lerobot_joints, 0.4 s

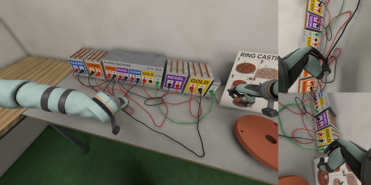R joints 56 113 -52 124 88 -48 31, 472 -409 161, 11 -28 -95, 93 37 0, 9, tips 15 24 91, 15 55 91, 6 36 63. L joints 93 55 -84 130 67 -93 81, 480 94 95, 29 35 -89, -75 67 2, 1, tips 15 -29 90, 16 -48 92, 6 -38 52. Torso joints 186. Base. Head 0 34. Camera 185 0 505, 70 0 -72, 0 -100 0
{"right_j1.pos": 56.4, "right_j2.pos": 113.4, "right_j3.pos": -51.6, "right_j4.pos": 124.1, "right_j5.pos": 88.4, "right_j6.pos": -47.9, "right_j7.pos": 31.3, "right_grip.pos": 11, "right_thumb_x.pos": 14.5, "right_thumb_y.pos": 24.2, "right_thumb_z.pos": 90.7, "right_index_x.pos": 14.5, "right_index_y.pos": 54.6, "right_index_z.pos": 91.4, "right_middle_x.pos": 5.5, "right_middle_y.pos": 36.2, "right_middle_z.pos": 62.6, "left_j1.pos": 92.8, "left_j2.pos": 55.4, "left_j3.pos": -83.8, "left_j4.pos": 129.7, "left_j5.pos": 67.2, "left_j6.pos": -92.6, "left_j7.pos": 80.9, "left_grip.pos": 2, "left_thumb_x.pos": 15.4, "left_thumb_y.pos": -29.1, "left_thumb_z.pos": 89.9, "left_index_x.pos": 15.6, "left_index_y.pos": -47.9, "left_index_z.pos": 91.5, "left_middle_x.pos": 5.7, "left_middle_y.pos": -38.3, "left_middle_z.pos": 51.7, "t1.pos": 186.1, "forward.pos": 0.0, "left.pos": 0.0, "turn_left.pos": 0.0, "pan.pos": 0.0, "tilt.pos": 34.4}

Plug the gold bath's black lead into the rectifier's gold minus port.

{"right_j1.pos": 56.4, "right_j2.pos": 113.4, "right_j3.pos": -51.6, "right_j4.pos": 124.0, "right_j5.pos": 88.4, "right_j6.pos": -47.9, "right_j7.pos": 31.2, "right_grip.pos": 10, "right_thumb_x.pos": 14.5, "right_thumb_y.pos": 24.2, "right_thumb_z.pos": 91.0, "right_index_x.pos": 14.7, "right_index_y.pos": 54.9, "right_index_z.pos": 91.7, "right_middle_x.pos": 5.5, "right_middle_y.pos": 36.3, "right_middle_z.pos": 61.9, "left_j1.pos": 92.3, "left_j2.pos": 59.3, "left_j3.pos": -81.8, "left_j4.pos": 128.9, "left_j5.pos": 65.6, "left_j6.pos": -82.5, "left_j7.pos": 67.3, "left_grip.pos": 0, "left_thumb_x.pos": 17.5, "left_thumb_y.pos": -46.4, "left_thumb_z.pos": 79.9, "left_index_x.pos": 19.6, "left_index_y.pos": -29.9, "left_index_z.pos": 78.5, "left_middle_x.pos": 5.7, "left_middle_y.pos": -38.3, "left_middle_z.pos": 51.3, "t1.pos": 186.1, "forward.pos": 0.0, "left.pos": 0.0, "turn_left.pos": 0.0, "pan.pos": 0.1, "tilt.pos": 34.4}
